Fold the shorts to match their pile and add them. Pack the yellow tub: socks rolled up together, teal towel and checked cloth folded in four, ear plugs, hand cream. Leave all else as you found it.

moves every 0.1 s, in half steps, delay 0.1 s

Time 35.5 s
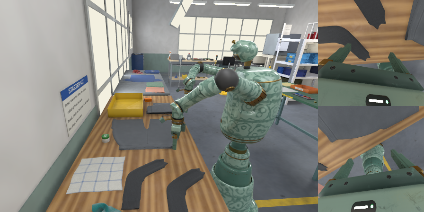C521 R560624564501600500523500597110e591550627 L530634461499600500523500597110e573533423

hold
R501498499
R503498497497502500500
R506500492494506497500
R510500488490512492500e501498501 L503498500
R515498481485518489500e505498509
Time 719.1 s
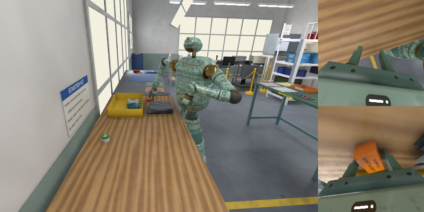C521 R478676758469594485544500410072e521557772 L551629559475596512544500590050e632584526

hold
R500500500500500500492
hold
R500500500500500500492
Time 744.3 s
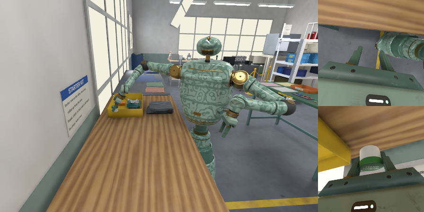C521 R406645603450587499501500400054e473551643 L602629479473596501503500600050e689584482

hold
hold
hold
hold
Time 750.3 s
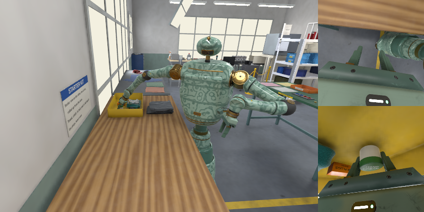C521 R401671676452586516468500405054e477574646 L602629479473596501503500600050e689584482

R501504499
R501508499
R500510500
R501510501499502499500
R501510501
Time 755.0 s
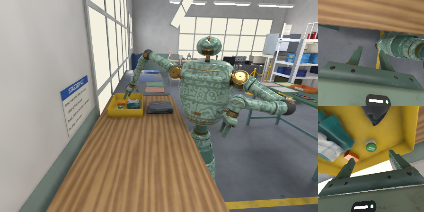C521 R423636670459591510477500403099e480527643 L602629479473596501503500600050e689584482

R541450492499490493505
R541454492499490493500
R541456492499488493500
R541458492499488493500
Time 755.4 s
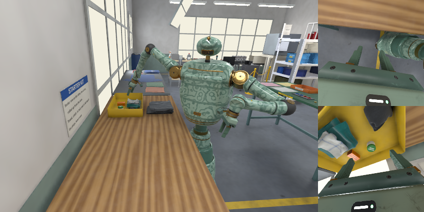C521 R432626669462592507483501401104e485515640 L602629479473596501503500600050e689584482

R541462492499490493504
R543464493499490493500
R541464495499490493500
R541466495497492494500
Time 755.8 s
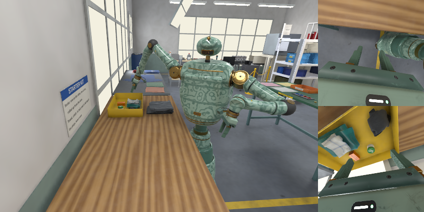C521 R441617668466594504490501400108e491507637 L602629479473596501503500600050e689584482

R533474494499494496500
R516488496
R504498499500498497500
hold
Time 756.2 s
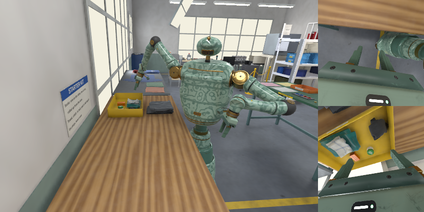C521 R447612667468595502495500400108e495501634 L602629479473596501503500600050e689584482

hold
hold
hold
R500498503
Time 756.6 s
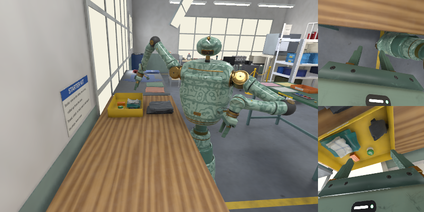C521 R447612667469595502495500400108e494502634 L602629479473596501503500600050e689584482

hold
hold
hold
hold
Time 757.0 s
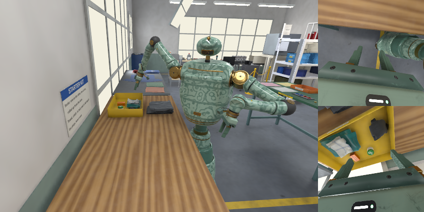C521 R447611667469595502495500400108e494502634 L602629479473596501503500600050e689584482

hold
hold
hold
hold
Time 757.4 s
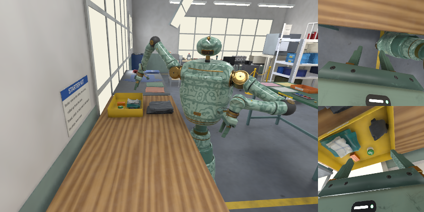C521 R447612667469595502495500400108e494502634 L602629479473596501503500600050e689584482

R500500500
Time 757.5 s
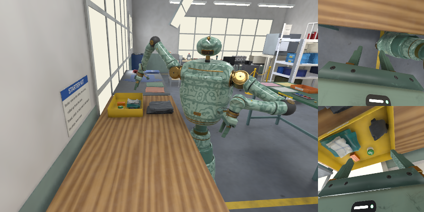C521 R447612667469595502495500400108e494502634 L602629479473596501503500600050e689584482

done
